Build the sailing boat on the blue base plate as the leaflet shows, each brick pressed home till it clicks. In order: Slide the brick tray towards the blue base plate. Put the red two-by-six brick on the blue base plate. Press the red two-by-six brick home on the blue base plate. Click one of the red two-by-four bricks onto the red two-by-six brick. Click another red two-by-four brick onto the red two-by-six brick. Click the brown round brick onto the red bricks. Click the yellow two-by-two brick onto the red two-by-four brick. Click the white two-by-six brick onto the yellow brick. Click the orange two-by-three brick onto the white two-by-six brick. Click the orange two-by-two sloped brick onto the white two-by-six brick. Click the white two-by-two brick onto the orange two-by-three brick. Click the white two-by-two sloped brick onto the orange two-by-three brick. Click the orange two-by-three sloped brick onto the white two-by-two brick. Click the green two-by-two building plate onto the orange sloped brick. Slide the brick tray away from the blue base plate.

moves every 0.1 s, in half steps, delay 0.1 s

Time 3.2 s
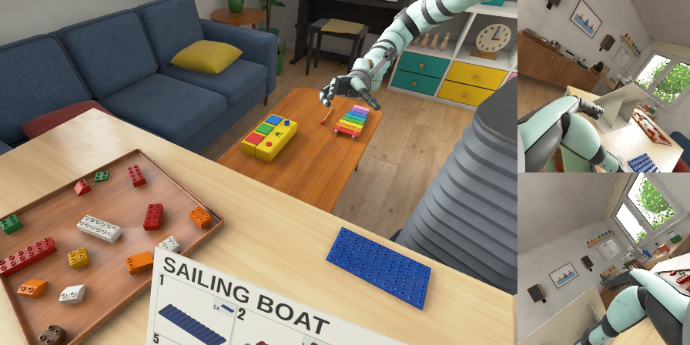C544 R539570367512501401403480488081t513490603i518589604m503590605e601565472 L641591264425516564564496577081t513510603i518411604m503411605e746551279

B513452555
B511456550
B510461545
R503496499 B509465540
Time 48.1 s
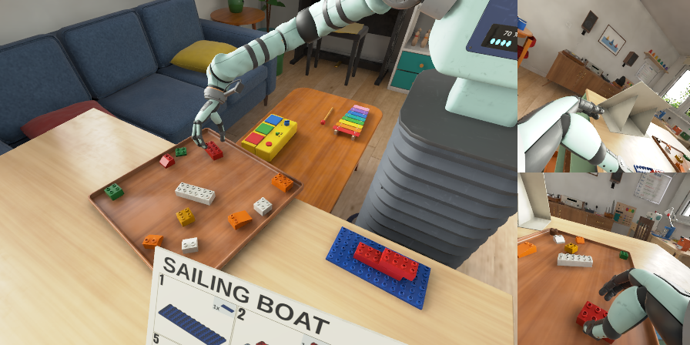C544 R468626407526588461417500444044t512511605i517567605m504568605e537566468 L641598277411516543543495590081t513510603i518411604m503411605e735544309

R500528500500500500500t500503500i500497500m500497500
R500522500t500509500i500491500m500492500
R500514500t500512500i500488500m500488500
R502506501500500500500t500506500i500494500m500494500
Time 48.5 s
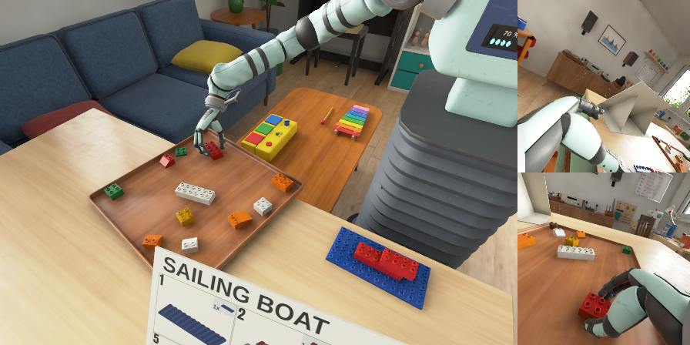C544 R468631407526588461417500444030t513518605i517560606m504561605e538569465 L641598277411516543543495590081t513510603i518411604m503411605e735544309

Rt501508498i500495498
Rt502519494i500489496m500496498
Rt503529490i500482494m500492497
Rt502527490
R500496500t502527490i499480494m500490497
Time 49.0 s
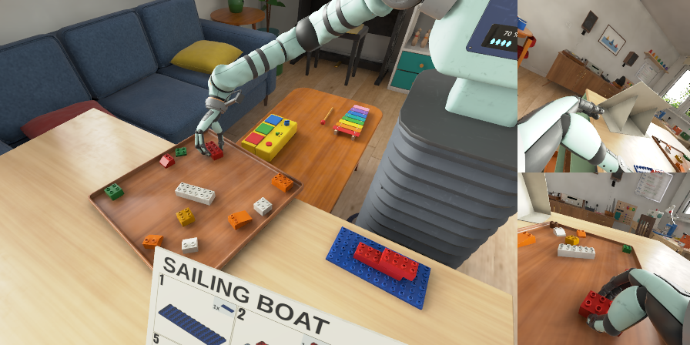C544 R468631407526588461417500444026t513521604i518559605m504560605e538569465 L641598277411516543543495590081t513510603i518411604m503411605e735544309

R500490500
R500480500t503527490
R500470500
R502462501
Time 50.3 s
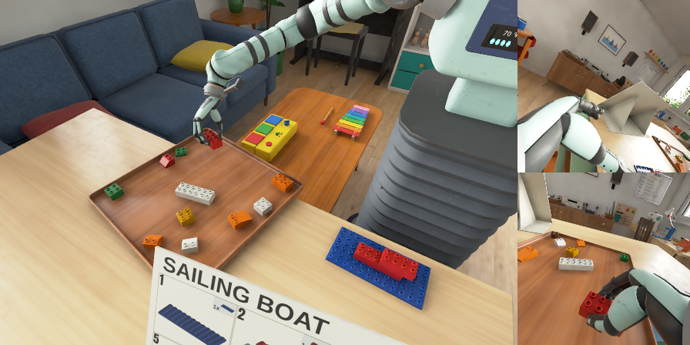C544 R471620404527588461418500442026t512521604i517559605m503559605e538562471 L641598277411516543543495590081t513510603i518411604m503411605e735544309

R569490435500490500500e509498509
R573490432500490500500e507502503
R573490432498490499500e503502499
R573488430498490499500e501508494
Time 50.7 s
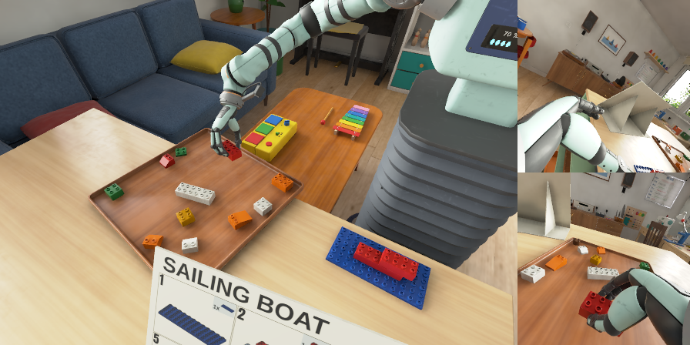C544 R488619388530588464423500436026t512521604i517559605m503559605e539562472 L641598277411516543543495590081t513510603i518411604m503411605e735544309

R573490430501490498500e500518489
R573490432499490497500e501526483
R573488430498490499500e504534477
R573488430498490499500e505540469
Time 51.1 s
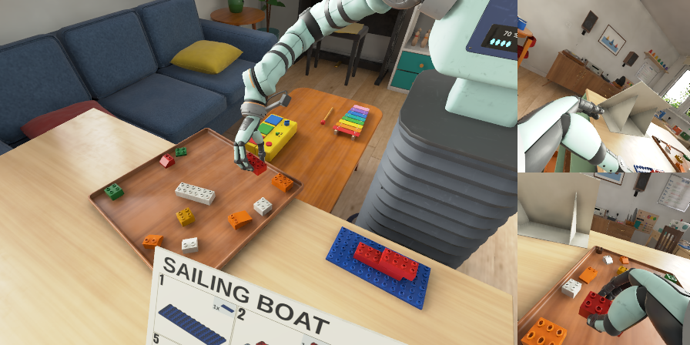C544 R503617374533588466427500432026t512521604i517559605m503559605e540568468 L641598277411516543543495590081t513510603i518411604m503411605e735544309

R573490432500490500500e505542465
R573490432500488500500e506544459
R573490432498488499500
R573488432498490499500
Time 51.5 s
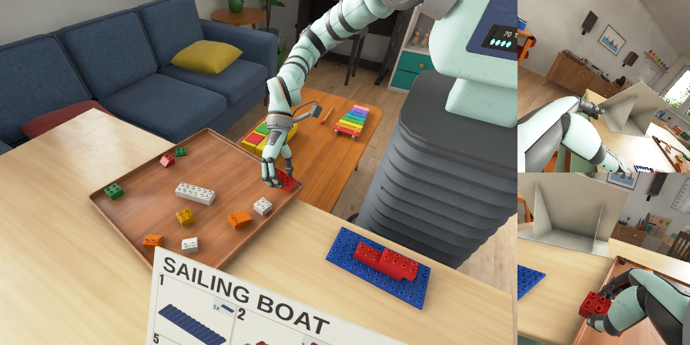C544 R519615359535588468433500426026t512521604i517559605m503559605e542578459 L641598277411516543543495590081t513510603i518411604m503411605e735544309

R573488432500490500500
R573490430501490498500
R573492432499490497500
R572494434498490499500
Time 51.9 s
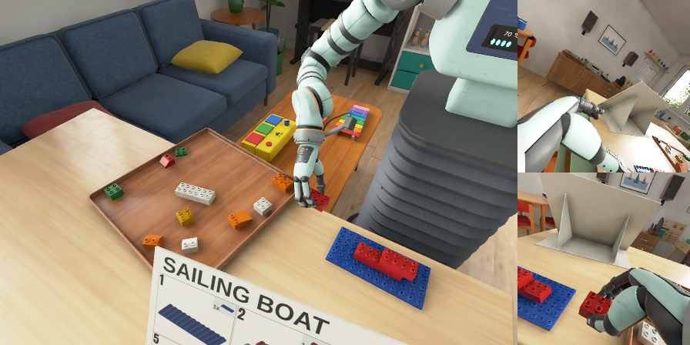C544 R536614343538588471438501421026t512521604i517559605m503559605e544588445 L641598277411516543543495590081t513510603i518411604m503411605e735544309

R568498436500490500500
R562506440500492500500
R554514450498492499500
R542522464
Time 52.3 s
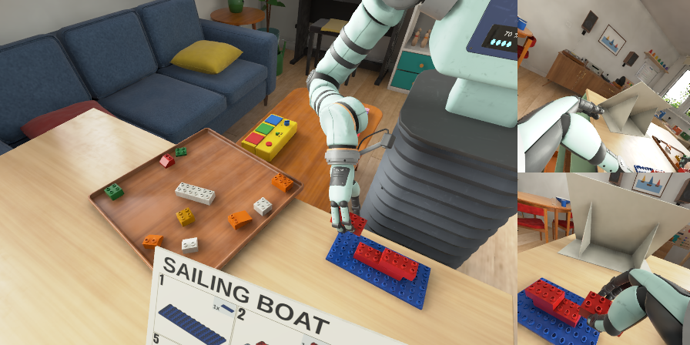C544 R551615329539588474444500417026t512521604i517559605m503559605e548594431 L641598277411516543543495590081t513510603i518411604m503411605e735544309

R529528476
R517528488
R506522496
R502512501
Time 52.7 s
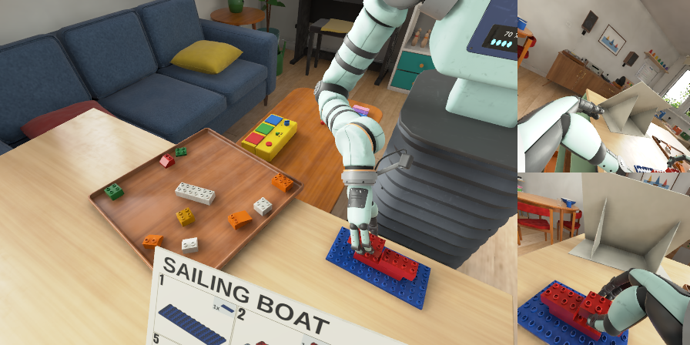C544 R557622324540588474445500416026t512521604i517558605m503559605e552596428 L641598277411516543543495590081t513510603i518411604m503411605e735544309

hold
hold
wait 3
R498496504
R498496505
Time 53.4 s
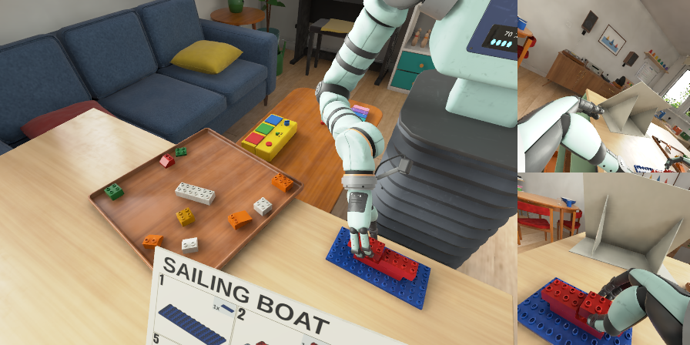C544 R557623324540588474445500416026t512521604i517558605m503559605e552596428 L641598277411516543543495590081t513510603i518411604m503411605e735544309

hold
hold
hold
R503504499
R506510496
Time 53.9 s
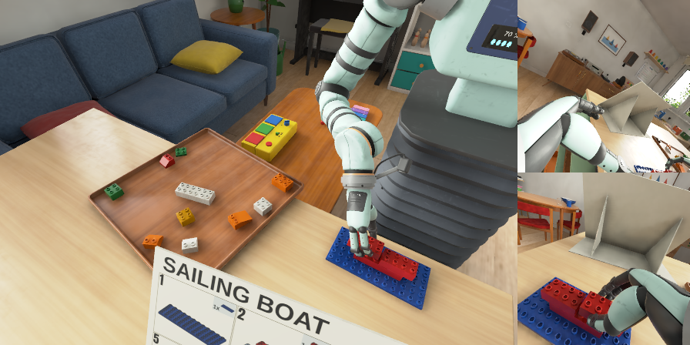C544 R556623324540588474445500416026t512521604i517558605m503559605e552596428 L641598277411516543543495590081t513510603i518411604m503411605e735544309

R505508498
hold
R499500502
hold
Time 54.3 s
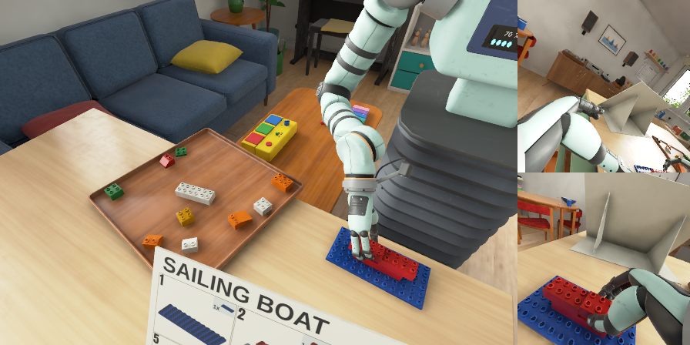C544 R557625323540588474445500416026t512521604i517558605m503559605e553597428 L641598277411516543543495590081t513510603i518411604m503411605e735544309

hold
R502500501
R503498503
hold
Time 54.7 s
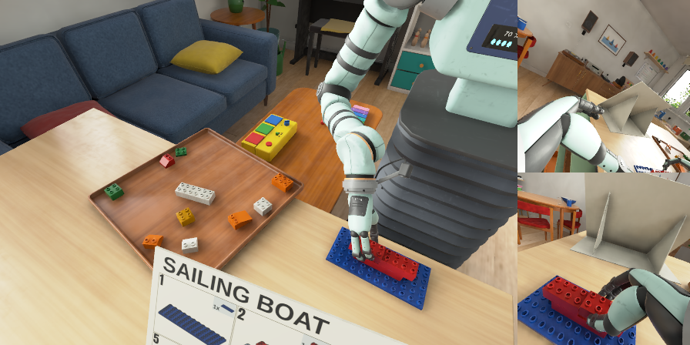C544 R558625323540588474445500416026t513521604i517559605m503559605e553597428 L641598277411516543543495590081t513510603i518411604m503411605e735544309

R498498504
hold
R497498503
R497498501
R500500500
R501502503
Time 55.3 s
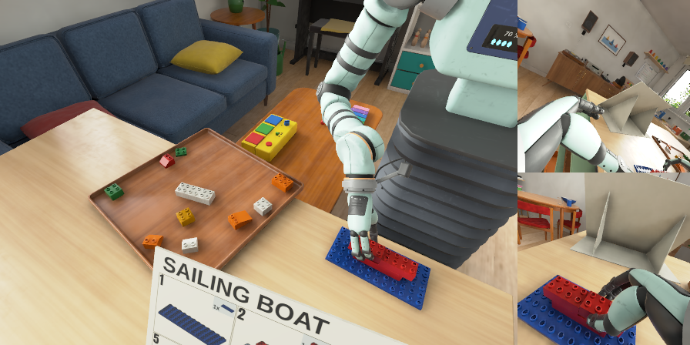C544 R557625323540588474445500416026t513521604i517558605m503559605e553597428 L641598277411516543543495590081t513510603i518411604m503411605e735544309

R499508502498500499500
R499514502497500497500
R498516504
R499518502499500497500
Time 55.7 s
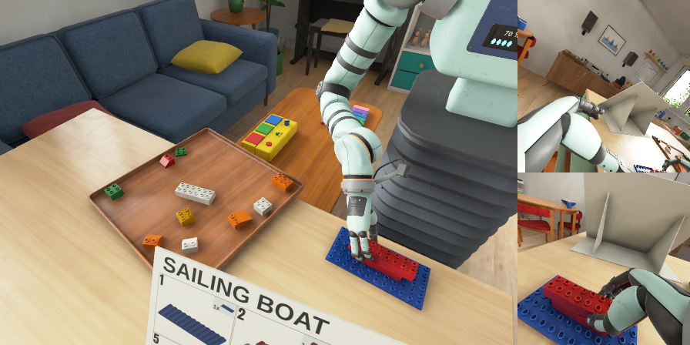C544 R557626323542587472445499416026t514521604i517558605m504559605e552596429 L641598277411516543543496590081t513510603i518411604m503411605e735544309

R501514503501500503500
R502512501503500508500t501522493i500486496m500493498
R502512501505500504500t500507499i500495499m500497500
R502510501t500499500i500501500m500501500
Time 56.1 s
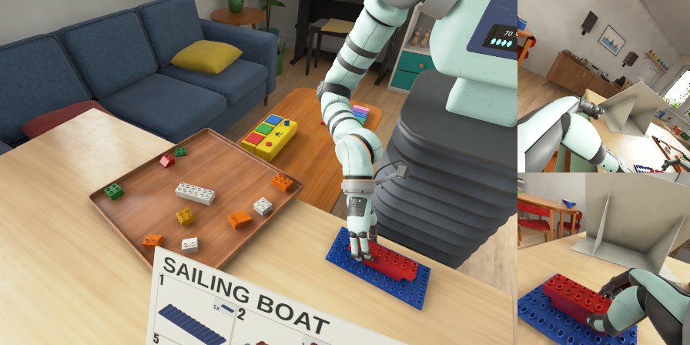C544 R557627323539588473445498416027t514520604i518559605m504560605e553597429 L641598277411515543543496590081t513510603i518411604m503411605e735544309

R502508501503500497500i499501500m500501500
R502500501t499498500i499501500m500502500
R499492502t499498500i500502500m500502500
R499490502t499494500i500505500m500505500
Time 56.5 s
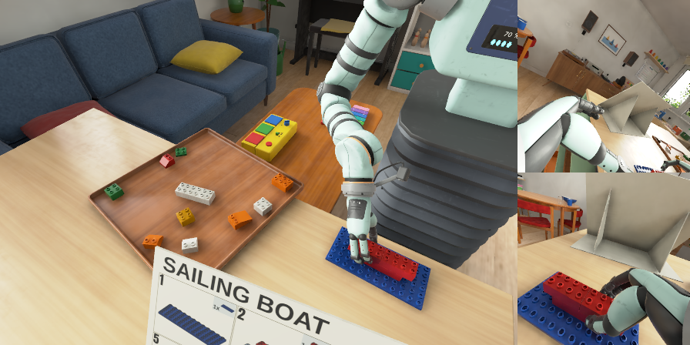C544 R557627323540588474445500416032t514517604i517561605m504562605e553597428 L641598277411516543543495590081t513510603i518411604m503411605e735544309

R501492503t499493500i500506500m500506500
Rt500495500i500504500m500504500
Rt500498500
hold
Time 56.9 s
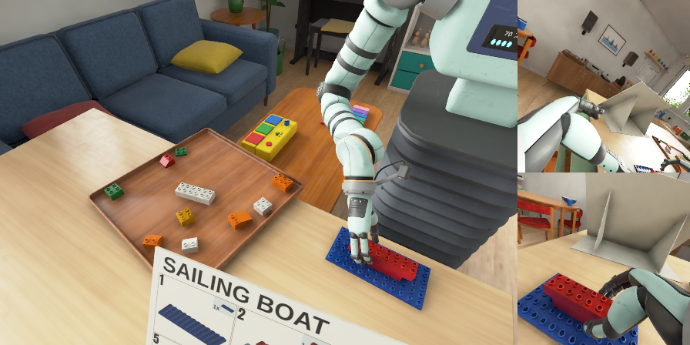C544 R558626323540588474445500416042t513512604i517566605m504567605e553597428 L641598277411516543543495590081t513510603i518411604m503411605e735544309

R497494503
R490476502
R482456501500502500500
R457450498499512502500
R432456496501522503500
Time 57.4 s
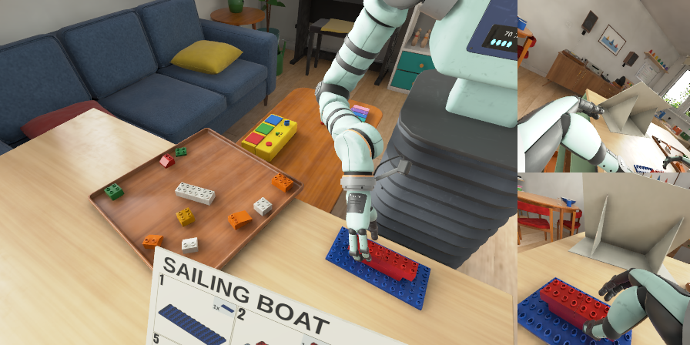C544 R552619323539588472442500419043t513512604i517566605m504567605e551596427 L641598277411516543543495590081t513510603i518411604m503411605e735544309

R414468492501528503500
R403480491503532503500
R399490491503534503500
R396494492503536503500
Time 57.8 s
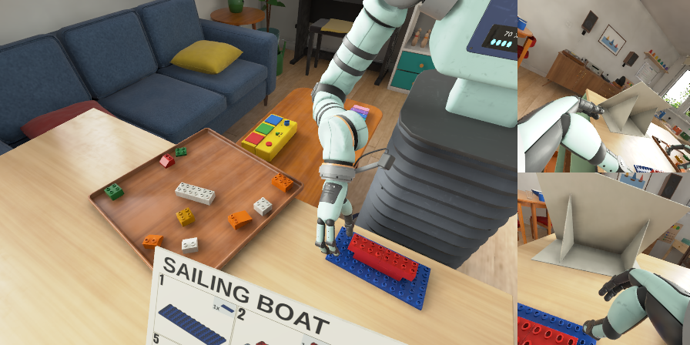C544 R534615320531589467427500432043t513512604i517566605m504567605e547596421 L641598277411516543543495590081t513510603i518411604m503411605e735544309

R396498492503536503500
R399500491503534503500
R399500491503534503500
R399500491503536503500
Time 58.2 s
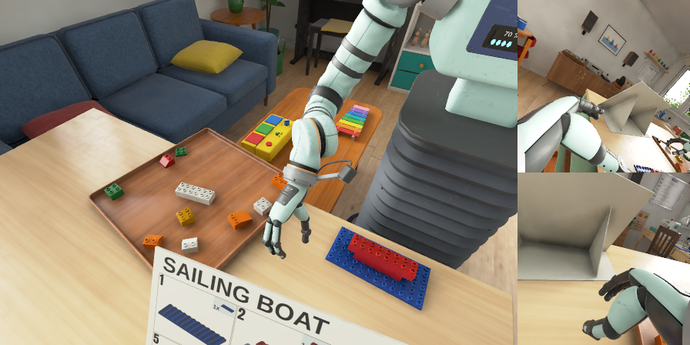C544 R511615318521590462412500453043t513512604i517566605m504567605e543595413 L641598277411516543543495590081t513510603i518411604m503411605e735544309

R397500491503536503500
R398500489503536503500
R399502490504536502500
R401506490505534502500
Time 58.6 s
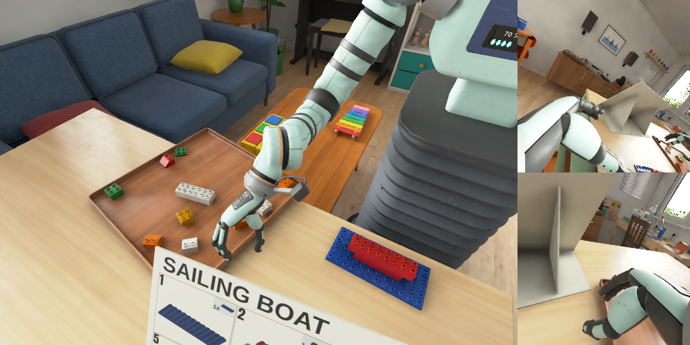C544 R488615315509591460402500478043t513512604i518566605m504567605e538591401 L641598277411516543543495590081t513510603i518411604m503411605e735544309

R409510492505530502500
R422514493503528503500
R439520494501518503500e472472470
R457524498501508503500e475476482
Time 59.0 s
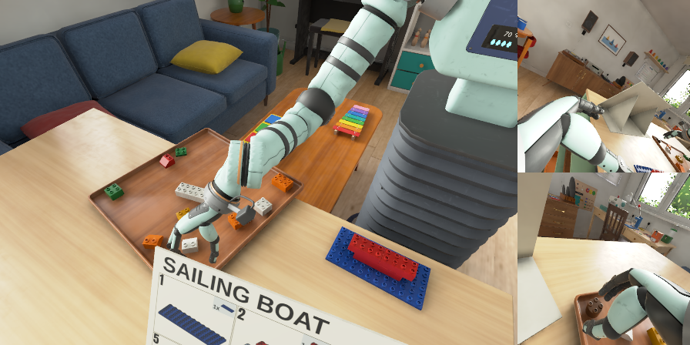C544 R467619312500592462400500501043t513512604i517566605m504567605e531584392 L641598277411516543543495590081t513510603i518411604m503411605e735544309

R478516501
R492504503
hold
hold
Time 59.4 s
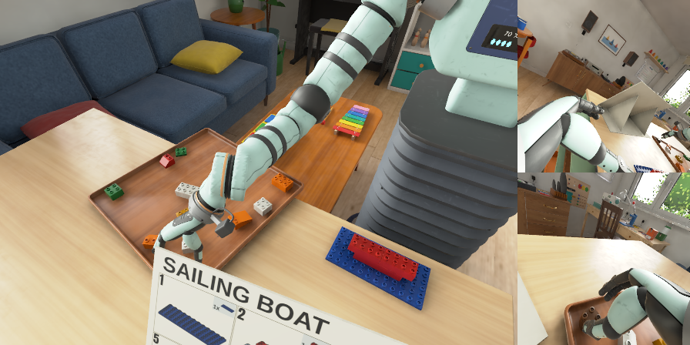C544 R464622312499593462400500502043t513512604i517566605m504567605e530583391 L641598277411516543543495590081t513510603i518411604m503411605e735544309

hold
hold
R502500501
hold
hold
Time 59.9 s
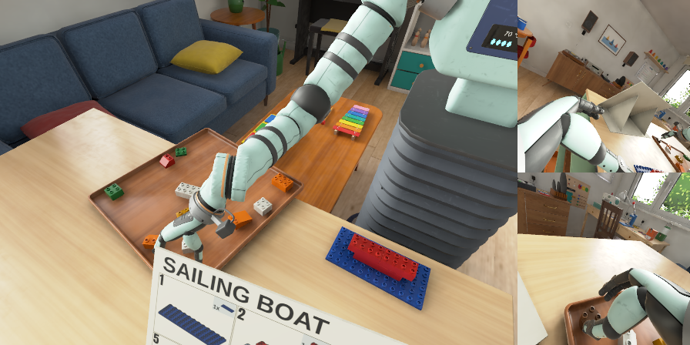C544 R464622312499593462400499502043t513512604i517566605m504567605e530583391 L641598277411516543543495590081t513510603i518411604m503411605e735544309

hold
R502510501498500499500
R503526499
R503530499
R502526501t500503500i500497500m500497500
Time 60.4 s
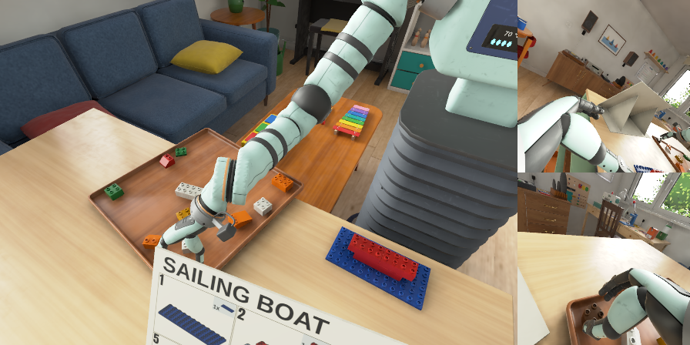C544 R464627312499592462400500502043t513512604i518566605m504567605e531583390 L641598277411516543543495590081t513510603i518411604m503411605e735544309

R501522503t500509500i500492500m500492500
R499516502t500512500i500488500m500488500
Rt500503500i500498500m500499500
Rt501511497i500493498m500497499
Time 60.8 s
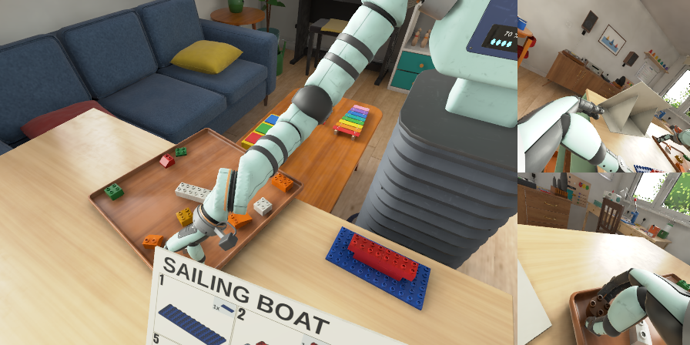C544 R464631311499592462400500502028t513518605i518559606m504559605e531583389 L641598277411516543543495590081t513510603i518411604m503411605e735544309

Rt502522493i500487496m500495498
Rt502528490i499481494m500491497
Rt501519494i499486496m500493498
Rt501517495i499487496m500494498
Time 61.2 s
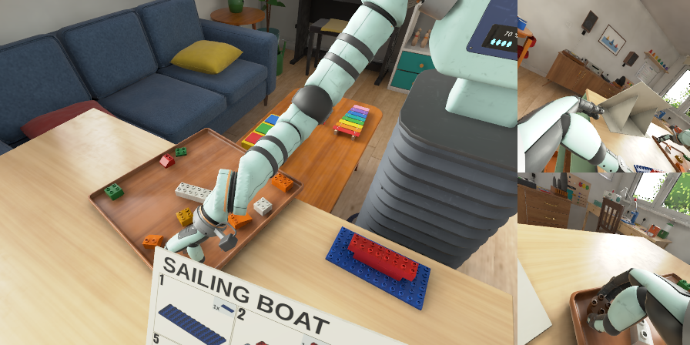C544 R464631311499592462400500502025t513522604i518558605m503559605e531583389 L641598277411516543543495590081t513510603i518411604m503411605e735544309

R501490503
R501480503
R501470503
R499462502
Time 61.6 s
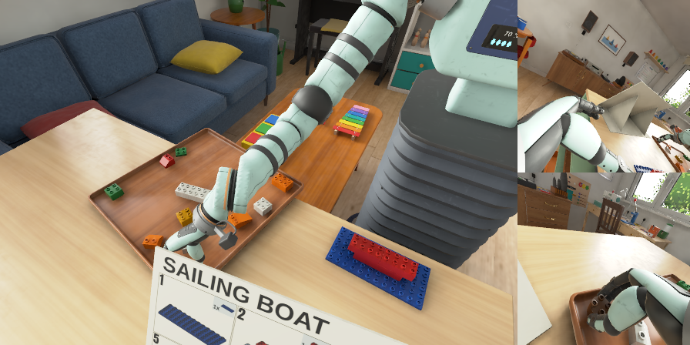C544 R465627312499592462400500502025t513521604i517558605m503559605e531583390 L641598277411516543543495590081t513510603i518411604m503411605e735544309

R499460502
R499462502
R501476503
R501492503
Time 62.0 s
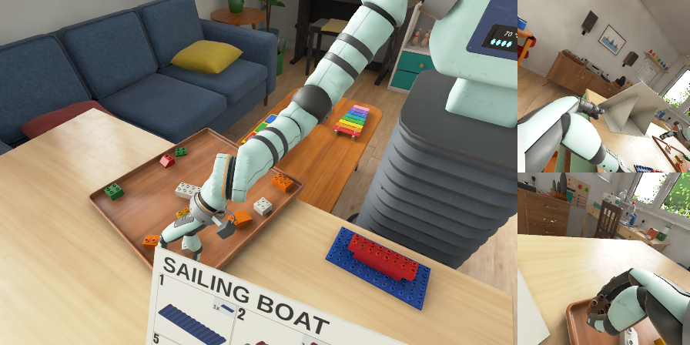C544 R464621312499592462400500502025t513521604i517558605m503559605e531583390 L641598277411516543543495590081t513510603i518411604m503411605e735544309

hold
hold
R530492502500488500500
R562488504500474500500e513524539
R583486507500466500500t502519494m501494498e517526549
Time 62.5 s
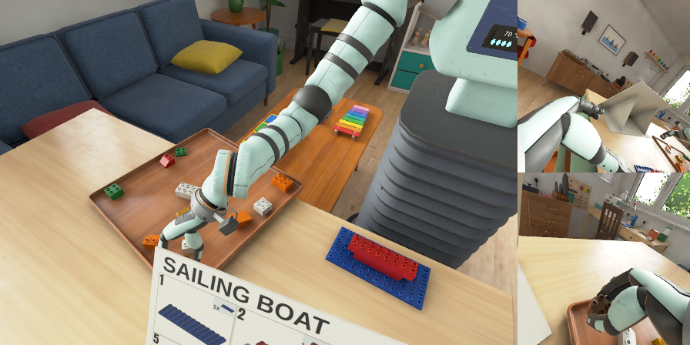C544 R469620312502592462400500495025t513521604i517558605m503559605e532586394 L641598277411516543543495590081t513510603i518411604m503411605e735544309

R594486510501460498500t502522493i500485496m501493498e521526551
R600484508501458498500t502524491i500483494m501492497e520520548
R600486506501458498500t502526490i499482494m500491497
R600486506501458498500
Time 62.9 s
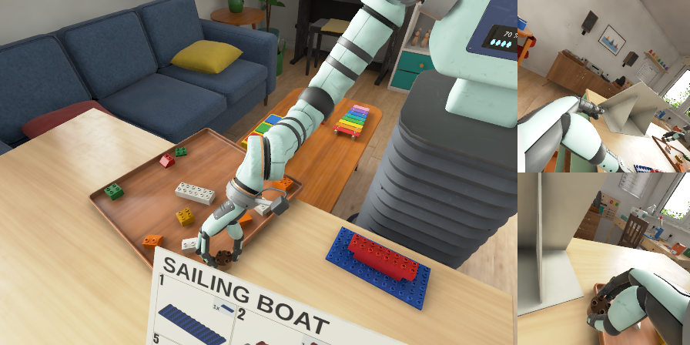C544 R490617313512593464406499466025t513521604i518558605m504559605e537591405 L641598277411516543543495590081t513510603i518411604m503411605e735544309

R600486506500456500500
R600484506498456499500
R601484509499456497500
R601484509501456498500
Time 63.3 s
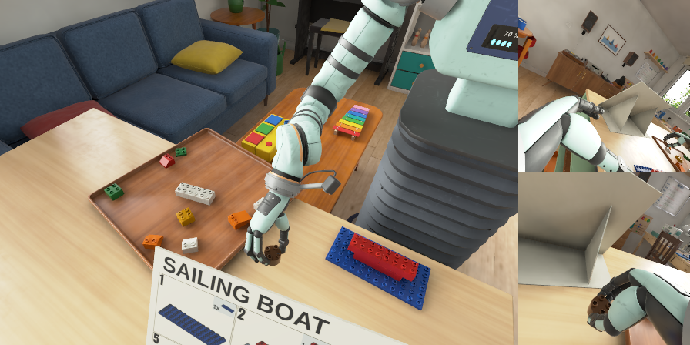C544 R513614314522593470421499438024t513522604i517558605m503559605e540593413 L641598277411516543543495590081t513510603i518411604m503411605e735544309

R602484507501456498500
R603484505501456498500
R601484504501458498500
R600488506501458498500
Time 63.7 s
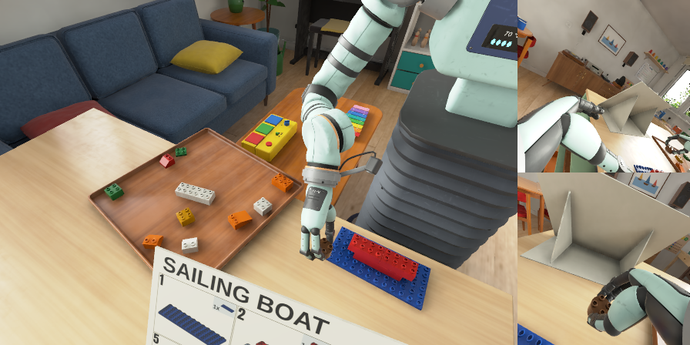C544 R536611316530593479445499416024t513522604i517558605m503559605e541593415 L641598277411516543543495590081t513510603i518411604m503411605e735544309

R598494507500458500500
R592500506500460500500
R581508506499466497500
R562518504499480497500
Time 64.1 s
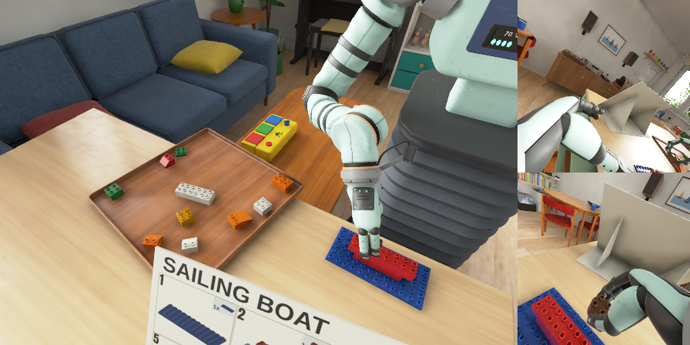C544 R559611317535593490475499403024t513522604i517558605m503559605e542594414 L641598277411516543543495590081t513510603i518411604m503411605e735544309

R544528505
R527528503
R512524503
R503512503
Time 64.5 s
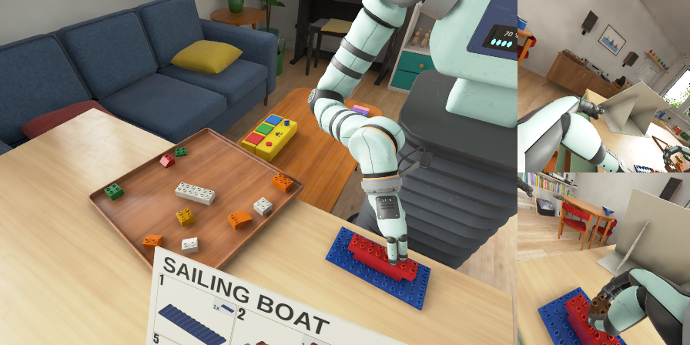C544 R566617318536593491478499402024t513522604i517558605m503559605e546596415 L641598277411516543543495590081t513510603i518411604m503411605e735544309

hold
R499498502
hold
hold
R501502503502500501500
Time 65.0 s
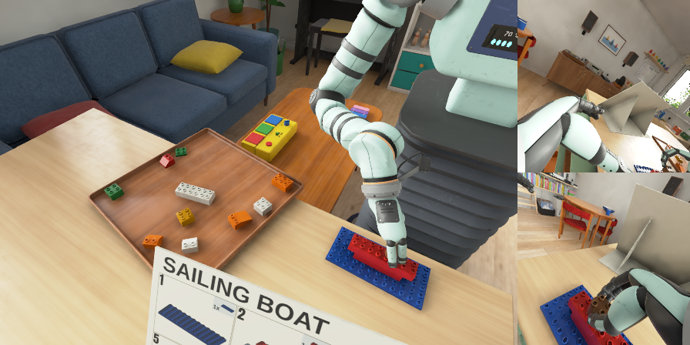C544 R566618318536593491478499402024t513522604i517558605m503559605e546596416 L641598277411516543543495590081t513510603i518411604m503411605e735544309

R501508503
R501506503
R500502504
R499502502
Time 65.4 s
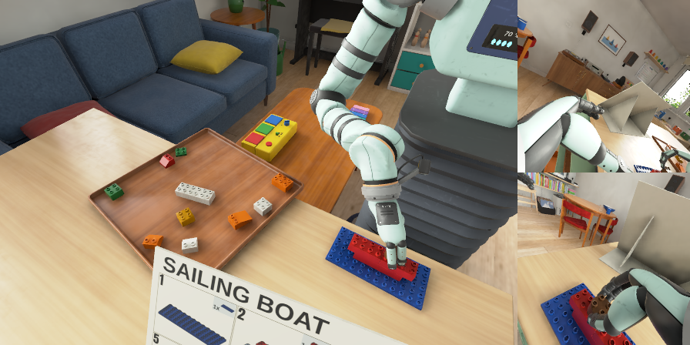C544 R566620318535593492478500402024t513522604i517558605m503559605e546596416 L641598277411516543543495590081t513510603i518411604m503411605e735544309

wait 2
R501498503
hold
R500498504
hold
R498498504
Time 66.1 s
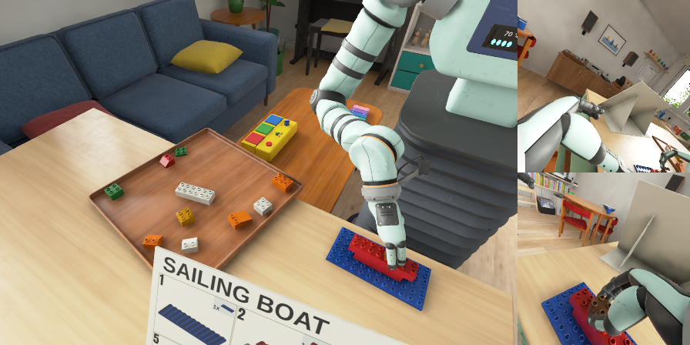C544 R566620318535593492478500402024t513522604i517558605m503559605e547596416 L641598277411516543543495590081t513510603i518411604m503411605e735544309

R497498503
R497498501
R499500502
R501502503
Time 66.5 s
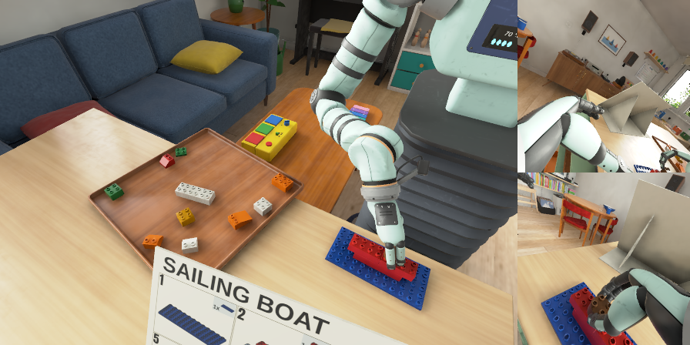C544 R566620318535593492478500402024t513522604i517558605m503559605e546596416 L641598277411516543543495590081t513510603i518411604m503411605e735544309

R501506503
R499510502499500497500
R498512504497500497500
R498512504
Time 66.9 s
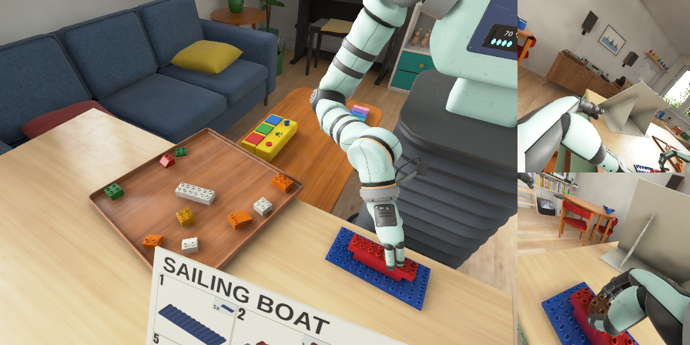C544 R566621318537592490478499402024t513522604i517558605m503559604e546596417 L641598277411516543543495590081t513510603i518411604m503411605e735544309

R501510503501500503500
R503510503503500508500t501519494i500487496m501494498
R501508503t500507499i500495499m500498500
R501506503503500499500t499499500i500501500m500501500
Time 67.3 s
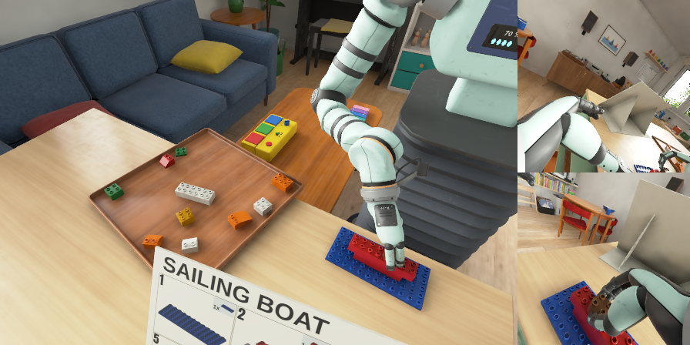C544 R566621318534594491478499402025t514521604i517558605m503559604e547596416 L641598277411516543543495590081t513510603i518411604m503411605e735544309

R501504503t499499500
R499500502t499498500i499502500m500502500
R499494502t500498500i500502500m500502500
R501492503t500493500i500506500m500506500
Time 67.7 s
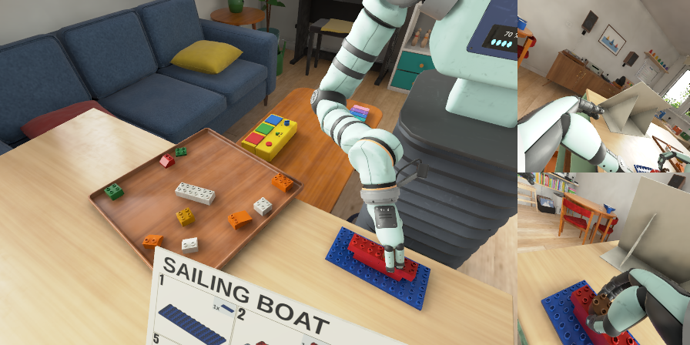C544 R566622318535594492478500402031t513518604i517561605m503562604e547596416 L641598277411516543543495590081t513510603i518411604m503411605e735544309

Rt500492500i500506500m500506500
R499496502t499494500i500504500m500503500
hold
hold
R493476506i501502500m501501500
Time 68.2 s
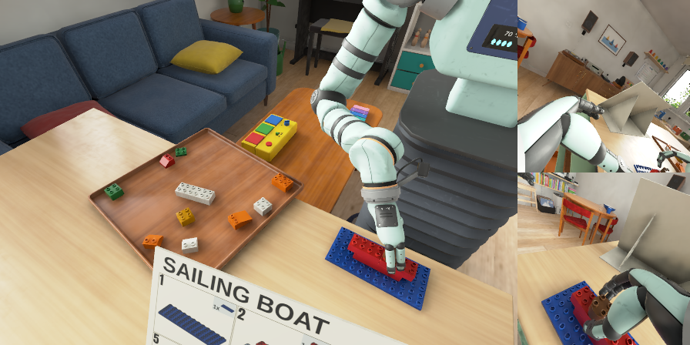C544 R566621318535594492478500402042t513512604i517566605m503566605e547596416 L641598277411516543543495590081t513510603i518411604m503411605e735544309

R481456509
R458454514501506498500
R434460521499512497500
R418472527499516497500
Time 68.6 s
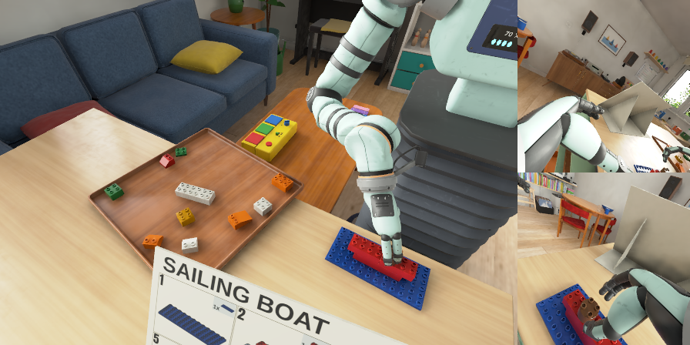C544 R559613320535593491475500403044t512511604i518568605m504567605e541593418 L641598277411515543543495590081t513510603i518411604m503411605e735544309

R408484529499518497500
R403494531499520497500
R403502531499520497500e482484536
R403504531499520497500e486486531
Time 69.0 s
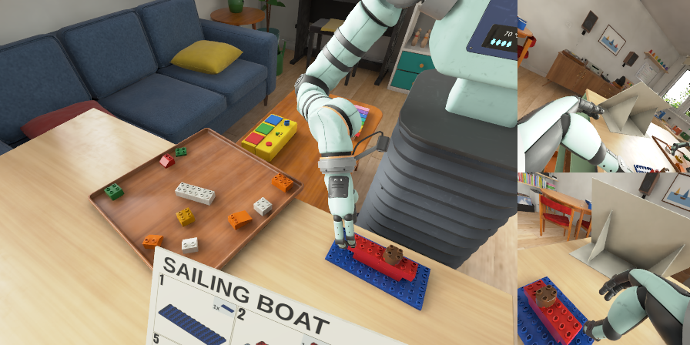C544 R539611326536592485462500408044t512511604i518568605m504567605e535589426 L641598277411516543543495590081t513510603i518411604m503411605e735544309

R403504531499520497500e485486528
R404504529498520499500
R403506531498520499500
R405506532498520499500
